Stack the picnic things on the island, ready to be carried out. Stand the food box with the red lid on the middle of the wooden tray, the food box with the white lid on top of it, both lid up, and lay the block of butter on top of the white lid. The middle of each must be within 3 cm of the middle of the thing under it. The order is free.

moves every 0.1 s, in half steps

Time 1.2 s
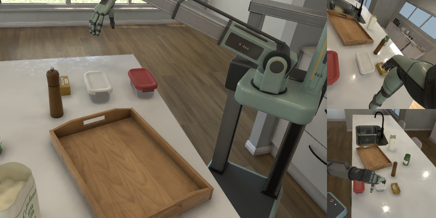C533 R447624590500600500451500413096t515488623i521606624m504606625r487607622e481580608

R501498498
Rt500499499i500502499
Rt500492497i500509496m500505498r500503499
Rt499485492i500518490m500514492r500509495
Rt501480487i500521486m500516489r500516490
Rt501483487i500517488m500515488r500517488
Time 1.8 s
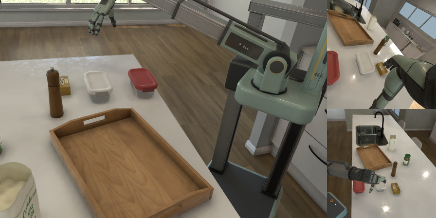C533 R448624590500600500451500413096t515474616i521620617m504618619r487615617e481580608

Rt499490492i500510490m500509492
Rt500495495i500505494m500508493r500507494
Rt500498497r500506495
Rt500500499i500499500m500501499r500502498
R510504491500504500500t500505505i500493506m500495505r500494505
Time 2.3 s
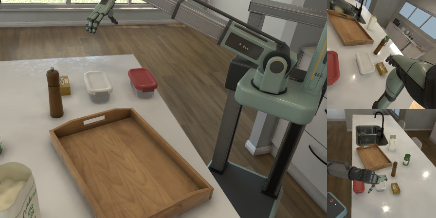C533 R448624590500600500451500413096t515464607i521629608m504630608r487630606e481580608

R528510480500510500500t500510508i500490508m500491508r500489509
R550522465500520500500t500512509i500488509m500489509r500487509
R571530451500532500500t500510506m500489508r500494504
R591538439500538500500m500495504r500495503
R603544431500544500500t500504502i500496502m500496502
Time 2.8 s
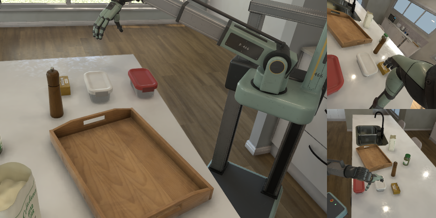C533 R456628584500600500440500420096t515478617i521616618m504616620r487617615e493584601

R610548425500544500500t500500501i500498501m500499500
R614550424500546500500t500504502i500492504m500494502r500499501
R614552424500544500500t500496498i500499501m500499501
R614554424500544500500t500500499
R605554431500544500500t500504501i500501500m500501500
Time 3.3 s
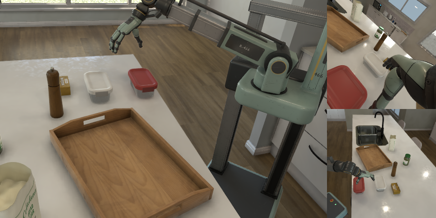C533 R477638570500600500419500441096t515478618i521612620m504613621r487615617e521594584

R597554437500544500500t500515505i500494502m500496501
R579550449502542499500t500500501i500501500m500501500
R561546460502534499500t500496499
R542538472500524500500m500503499
R524530483500514500500
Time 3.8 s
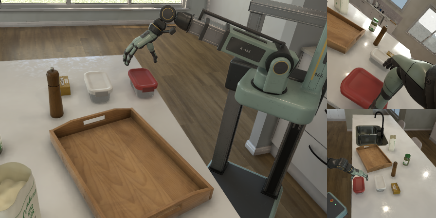C533 R492647561500600500407500463096t515481619i521613620m504614621r487615617e540603571

R512520490
hold
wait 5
R499498496
hold
hold
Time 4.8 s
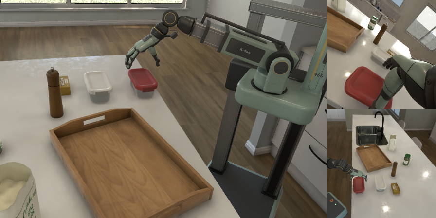C533 R494650560500600500406500466096t515480619i521613620m504614621r487615617e542605570

hold
R499502498
R501522496
R502548493
R502568493
R502576493
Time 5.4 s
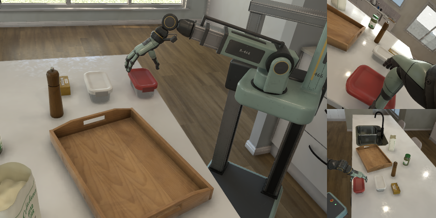C533 R494655559500600500406500466096t515480619i521613620m504614621r487615617e543609569

R501566496
R501552498
R501532498
hold
hold
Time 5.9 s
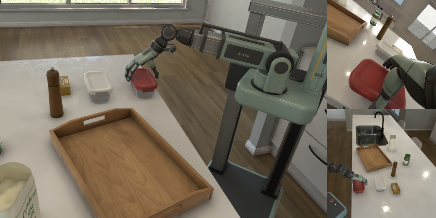C533 R494665559500600500406500466096t515480619i521613620m504614621r487615617e543617569

hold
hold
Rt500503501i500497501m500498501r500498501
Rt500506503i500493503m500495503r500494503
Rt500509504i500491504m500491504r500491504
Rt500510504i500490504m500490503r500489503
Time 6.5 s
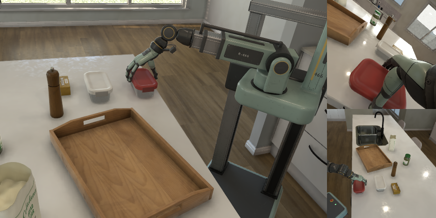C533 R494665559500600500406500466096t515487622i521606623m504608624r487608621e543617569

Rt500509503i500491503m500489502r500489502
Rt500496499i500504499m500490501r500490501
Rt500500499i500503499m500499500r500499500
Rt499510502i500499500m500499500r500499500
Rt499521504i500492502r500502500
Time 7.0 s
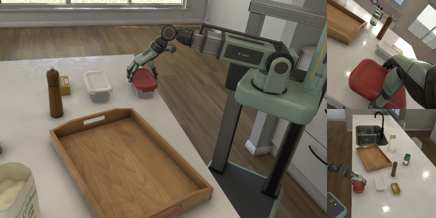C533 R494665559500600500406500466096t515488622i521605624m504603625r487602621e543617569

Rt499520504i500491503m500496501r500498501
R499496498i500491503m500491501r501496501
R499482498t500518504i500489504m500489501
R499462498m501490500
R499432490m501492500
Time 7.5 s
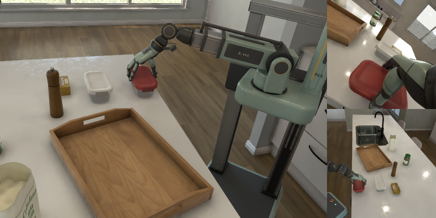C533 R494662559500600500406500466096t515488623i522604625m504602625r488602621e543615569

R499410475i499490503
R496400441
R495404408500498500500
R494422375500494500500
R495444356500492500500t500516502i500491501m500492500r500498500
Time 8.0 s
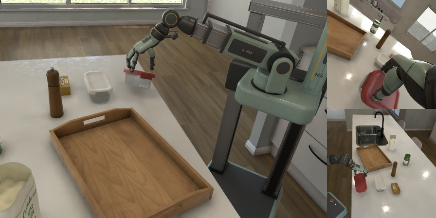C533 R493645545500600500406500465073t515507627i521594628m505595625r488599622e542602560

R495464343500490500500t500509501i500494500m500493500
R496478360t500489498i500509498m499498500r499499500
R498490403t500489497i500510497m500498500r499496500
Rt500493497i501506497m500495500r500492500
R499498482t500504498i501497498m500495500r500490500
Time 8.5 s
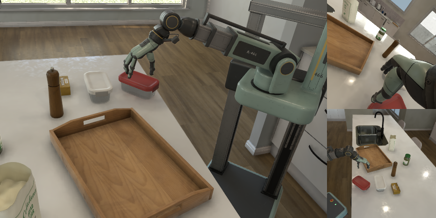C533 R493642525500600500408500461073t515503625i521594627m504587625r488592622e540598543

Rt500503500r500496500
Rt500504500i500496499r500496500
Rt500503500i500496500r500496500
Ri500495500
Rt500502500i500496500
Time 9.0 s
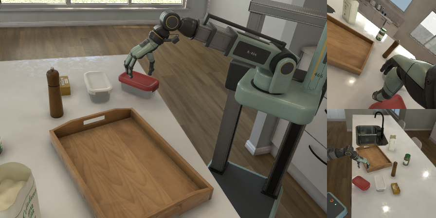C533 R493642525500600500408500461063t515508624i521587625m504585625r488585622e540598543

R500500500t500502500i499500500m500499500
R499502513500490500500t500496500i500506500m500504500r500505500
R499504532500476500500t500483498i500517497m500517498r500517499
R497508555500462500500t500475495i500524494m500523497r500526496
R495512576500452500500t500476494i500521494m500525495r500521496
R495518593500448500500t500485495r500515495
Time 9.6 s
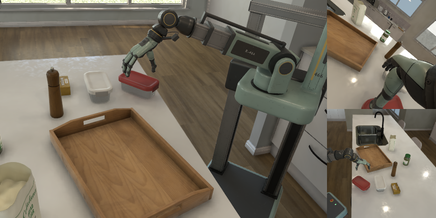C533 R493643531500600500415500448096t515486621i521610621m504607623r487609619e538599551

R494522604500446500500
R493524602500444500500m500502499
R493526593500444500500r500501500
R495528576500446500500
R496528559500450500500
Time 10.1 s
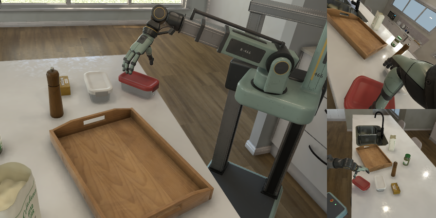C533 R491648550500600500439500421096t515480618i521614619m504615620r487616617e529602571

R498524538500464500500
R498520521
R498512509
hold
hold
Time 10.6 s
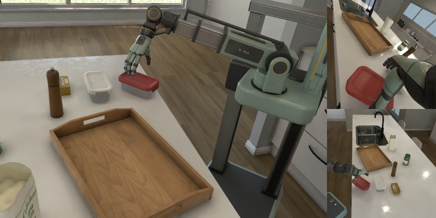C533 R491651555500600500452500412096t515480618i521614619m504615620r487616617e525605577

hold
hold
R501522498
R501544498
R501564498
R499568498
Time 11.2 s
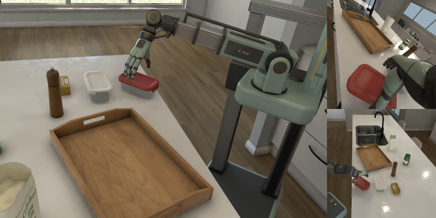C533 R491656555500600500452500412096t515480618i521614619m504615620r487616617e525610577

R499560498
R499546498
R499530498
hold
hold
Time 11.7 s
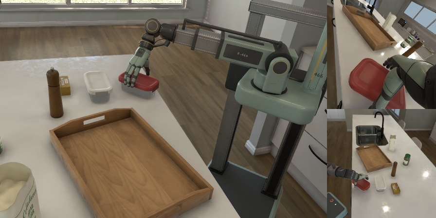C533 R491665555500600500452500412096t515480618i521614619m504615620r487616617e526617577

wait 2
Rt500501501i500498501m500499501r500498501
Rt500504503i500495503m500495503r500494503
Rt500508505i500492505m500492505r500491505
Rt500510505i500490505m500489504r500489504
Rt500511503i500489503m500489502r500489502
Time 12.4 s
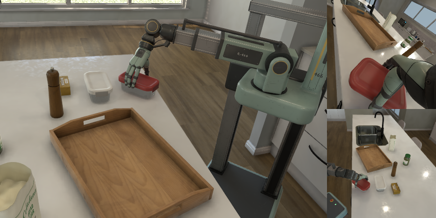C533 R491666555500600500452500412096t515485622i521608623m504607625r487607621e526617577

Rt500501500i500499500m500489500r500489500
Rt500502501m500500501r500501500
Rt499511503i500499501m500500501r500499500
Rt499522505i500492503m500499501
Rt500525505i500487504m500493500r500496501
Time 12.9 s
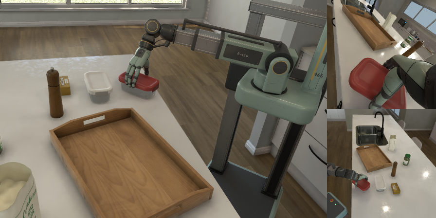C533 R491665555500600500452500412096t515488623i521608624m504604626r487603621e526617577

Ri500485504m500492500r501495501
R499500498r501494501
Rt499522504r501495501
Ri499488503r500495501
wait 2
R499492498
R499482498
R499466496
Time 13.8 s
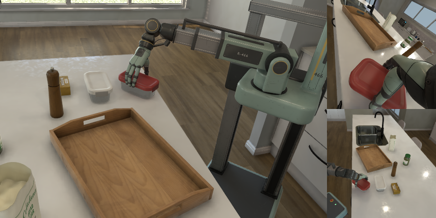C533 R491664555500600500452500412096t515488623i521605624m504603625r487602621e525616577

R498456494
R495454491
R495464489t501523503i500488503m500491500
R495476491t501513500i500492501m500493500r500498500
Ri500493501
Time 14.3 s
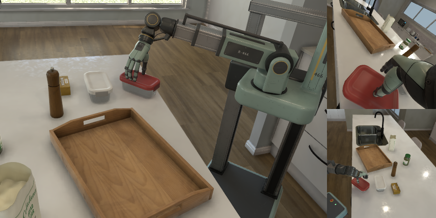C533 R490657554500600500452500412059t515516627i520588628m504592625r487597622e525610576

Rt500482497i501510497m500499500r500500499
Rt500482497i501509497m500498499r500497499
Rt500488498i501504498m500495500r500494500
Rt500502499i500494499r500491500
Rt500504500i500491500m500496501r500494500
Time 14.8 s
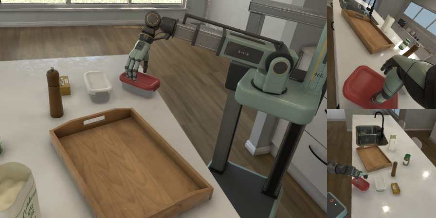C533 R490657554500600500452500412070t515503625i521591626m504586625r488590622e525610576

Rt500504500i500496500m500498500r500495500
Rt500504500i500496500r500497500
Rt500504500i500497500
Rt500505500m500498500
Rt500498500i500501500m500503500r500502500
Rt500494500i500506500m500507500r500506500
Rt500490500i500509500m500511500r500509500
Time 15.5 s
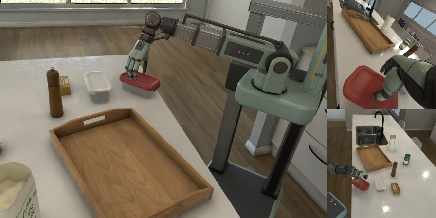C533 R490657554500600500452500412066t515506625i521588626m504587625r488588622e525610576

Rt500489500i500511500m500511500r500511500
Rt500488500m500511500r500510500
Rt500489499i500507500m500511500r500508500
Rt500489497i500510497m500511498r500510499
Rt500489495i500512495m500511496r500512497
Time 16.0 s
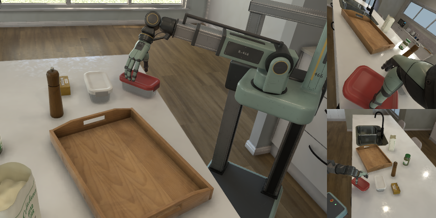C533 R490657554500600500452500412096t515489623i521603625m504605625r487603622e525610576

Rt500489494i500513494m500510495r500512495
Ri500510495
Rt502495498i500510495m500504498
R504510505491500505500t499499499
R510524514479500512500i500506496
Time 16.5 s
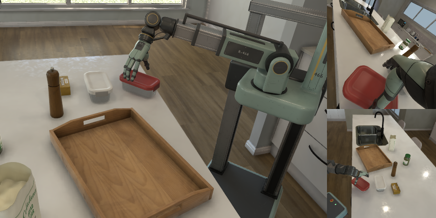C533 R490657554500600499452499412096t516478618i521613621m504615620r487615617e525610576

R511538516477500513500t501500500
R508544512t502500500
R502542501t500501500
R498536494t499501500
R498524492
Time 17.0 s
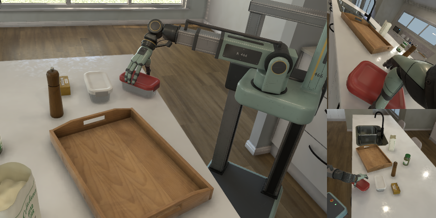C533 R491665555494599489452487413096t516479618i521613621m504615620r487615617e529619581

hold
hold
hold
hold
Ri500491504m500494503r500491503
Ri501494503m500490502r499490503
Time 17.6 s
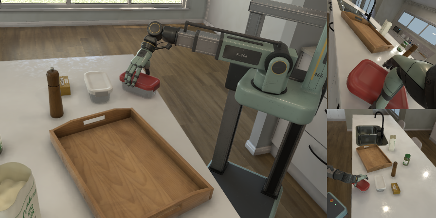C533 R491666555494599489452487413096t515479618i521609623m504612622r487611618e528621581

Ri501491504m500490502r499490503
Ri501494502m500490502r499490502
Rm500491501r500490502
Ri500495501m500491501r500490502
Ri500496501m500491501r501490501
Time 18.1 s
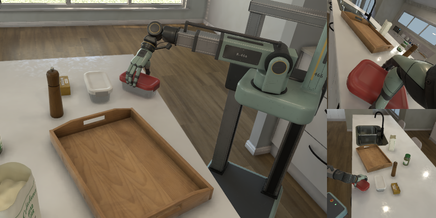C533 R491666555494599489452487413096t515479618i522599626m504597624r487596622e528621581

Ri500496501m500493501r501490501
Ri500495501m500493501r501490500
Ri500497500m500492500r500490500
Ri500498500m500492500r500490500
Ri500498500m500492500
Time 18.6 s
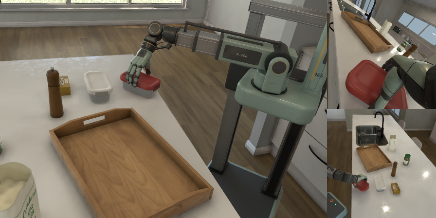C533 R491666555494599489452487413096t518477617i522595627m504591625r486590622e528621581

Ri500496501m500492500r501491500
Rt497502501
hold
R499492498
R499484498
R499472496
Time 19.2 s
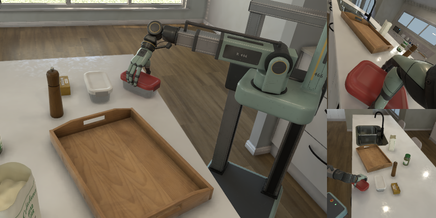C533 R491665555494599489452487413096t518476617i522592627m503590625r486589622e528620581

R496464495
R496464493
R496468493
hold
R499488496
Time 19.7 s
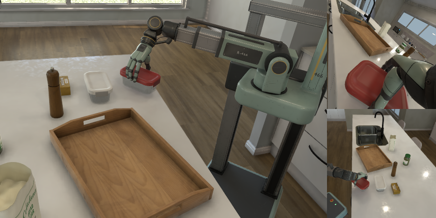C533 R491660554494599489452488413096t518476617i522592627m503590625r486589622e528615580

hold
hold
hold
R499484496500502500500
R500466494500504500500
R500442485500508500500
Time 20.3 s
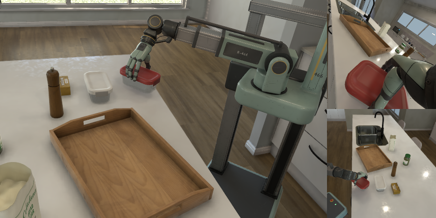C533 R490658554494599489452487413096t518476617i522592627m503590625r486589622e528614580

R501426473500510500500
R499418446500512500500
R498418418500512500500
R496432389500512500500
R496452366500512500500
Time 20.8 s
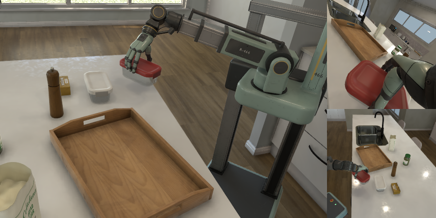C533 R490644544493599490445488417096t518476617i522592627m503590625r486589622e529602571

R496472354498512501500
R494488348499512502500
R496498345499512502500
R495504343501512502500
R495506343500512500500
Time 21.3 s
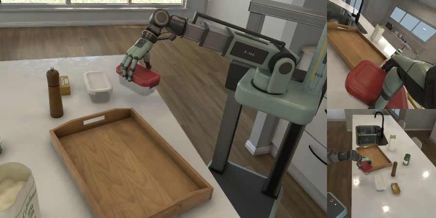C533 R489641516492599490439488422096t518476617i522592627m503590625r487589622e531600547

R495506343498512501500
R495506343498512501500
R495504343498512501500
R495504343500512500500
R495504343500512500500
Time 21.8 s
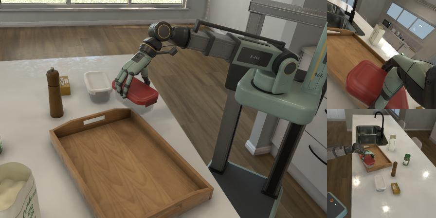C533 R488642487492599491433488427096t518476617i522592627m503590625r487589622e531601522

R496506345498512501500
R496506345498512501500
R496508345498512501500
R494510346501512502500
R494518346501512502500
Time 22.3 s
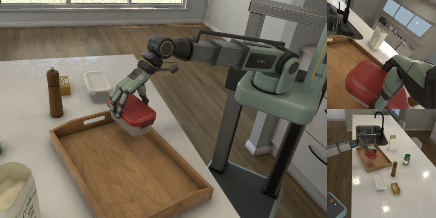C533 R487644458491599492427488433096t518476617i522592627m503590625r487589622e530602496

R495526350500512500500
R497542366498512501500
R498554388498512501500
R499560421498510501500
R500560450
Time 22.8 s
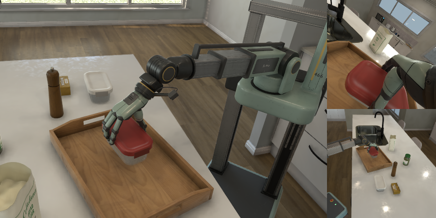C533 R486652434490599492422487439096t518476617i522592627m503590625r487589622e530608473

R499548473500504500500
R501534487
hold
R499508498
hold
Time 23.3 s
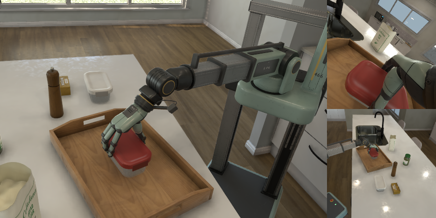C533 R486658430490599492421487440096t518476617i522592627m503590625r487589622e530614469

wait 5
R501498502
hold
hold
hold
R500514500
R500528500
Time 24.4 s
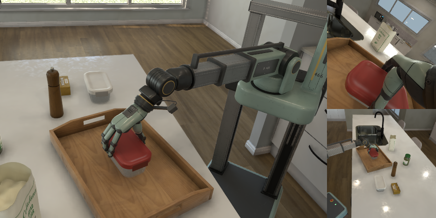C533 R486659430490599492421487440096t518476617i522592627m503590625r487589622e530614470

R500536500
R500532500
R500520500
hold
hold
